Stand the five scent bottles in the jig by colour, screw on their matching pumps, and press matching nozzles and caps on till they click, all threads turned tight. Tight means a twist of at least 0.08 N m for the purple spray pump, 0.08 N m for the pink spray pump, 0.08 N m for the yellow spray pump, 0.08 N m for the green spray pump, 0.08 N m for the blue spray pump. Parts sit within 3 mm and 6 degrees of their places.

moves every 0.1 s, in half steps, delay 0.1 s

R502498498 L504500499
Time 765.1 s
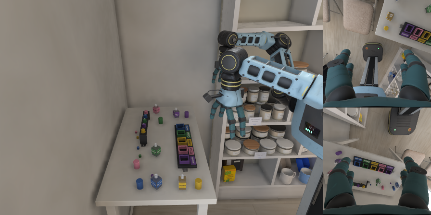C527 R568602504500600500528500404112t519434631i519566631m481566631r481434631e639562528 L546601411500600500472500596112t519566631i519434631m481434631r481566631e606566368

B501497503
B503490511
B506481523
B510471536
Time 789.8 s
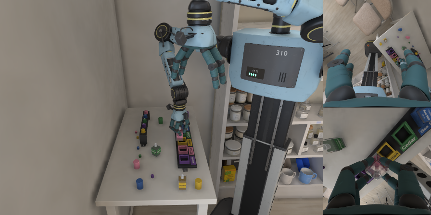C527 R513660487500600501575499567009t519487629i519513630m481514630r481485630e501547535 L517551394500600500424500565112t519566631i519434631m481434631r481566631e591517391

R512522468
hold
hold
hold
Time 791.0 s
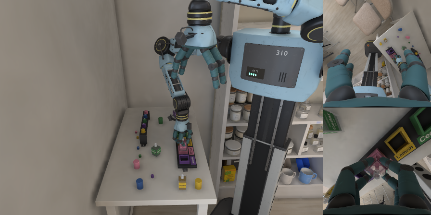C527 R516669480502600496570501572010t519487629i519513630m481514630r481485630e500561534 L517551394500600500424500565112t519566631i519434631m481434631r481566631e591517391

Rt500497500i500503500m500503500r500497500
Rt500496500i500503500m500503500r500496500
hold
Rm500502500
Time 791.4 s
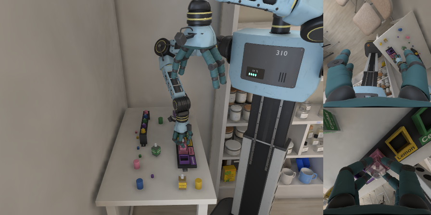C527 R515670480502600496570501572016t519483629i519516630m481517630r481482630e500562534 L517551394500600500424500565112t519566631i519434631m481434631r481566631e591517391

Rt499500500i500501500
Rt500501500
hold
hold
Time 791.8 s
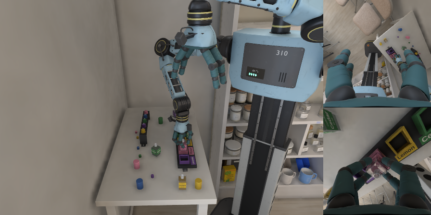C527 R516670480502600496570501572019t519483629i519518630m481519630r481480630e500562534 L517551394500600500424500565112t519566631i519434631m481434631r481566631e591517391

R504478501m500499500
R502458500500498500500
R498432502500494500500
R488422500500484500500t500497501i500504500m500503500r500498500
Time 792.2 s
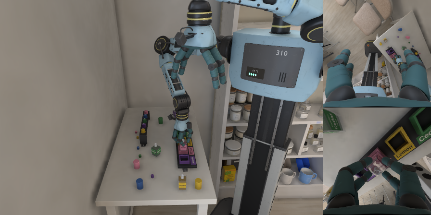C527 R515665480502600496569501572018t519483629i519518630m481519630r481480630e500557535 L517551394500600500424500565112t519566631i519434631m481434631r481566631e591517391

R454432496502462502500t500495501i500505500m500504500r500497500
R416452491504436503500t499495501m500504500
R388480490504416503500t499496501i500503501r500498501
R378500488504406503500i500502501m500502501r500498501
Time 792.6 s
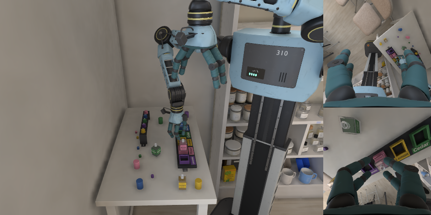C527 R504656479502600498545501589028t519478631i519522630m481523630r481477630e500548535 L517551394500600500424500565112t519566631i519434631m481434631r481566631e591517391

R380516488501408504500
R390524490501416506500t500499500
R416528493501436506500
R442528496501456504500
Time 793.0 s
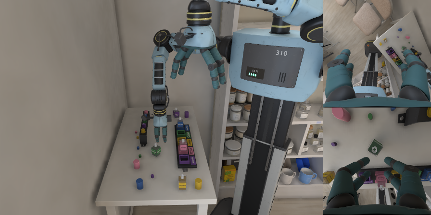C527 R487659477501600500502500600031t518476631i519524631m481524631r481476631e499553534 L517551394500600500424500565112t519566631i519434631m481434631r481566631e591517391

R470520497
R488510500500488502500
R500502500500496502500
hold
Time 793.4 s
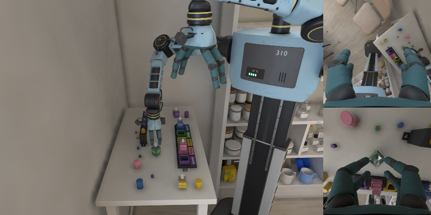C527 R481662476500600500488500599031t518476631i519524631m481524631r481476631e499558533 L517551394500600500424500565112t519566631i519434631m481434631r481566631e591517391

hold
hold
R502514500500502500500
R502530498500504500500
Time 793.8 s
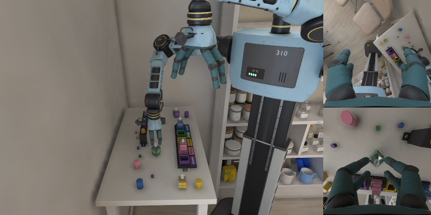C527 R481663476499600500488500599031t518476631i519524631m481524631r481476631e499559533 L517551394500600500424500565112t519566631i519434631m481434631r481566631e591517391

R502544498
R502548498t500506500i500495500m500494500r500505500
R502548500t500510500
R504542501t500505500i500495500m500494500r500506500
